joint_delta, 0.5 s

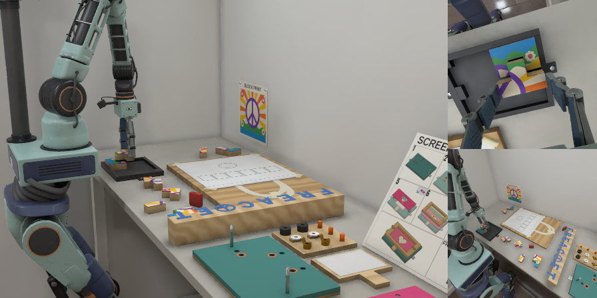R joints -16 23 32 131 -24 32 -113, 286 250 66, 0 0 -100, 0 100 0, 82. Torso joints 353. Base. Camera -283 -1800 586, 40 88 -24, 91 -42 -1

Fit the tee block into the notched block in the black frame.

R486511485506481483518490
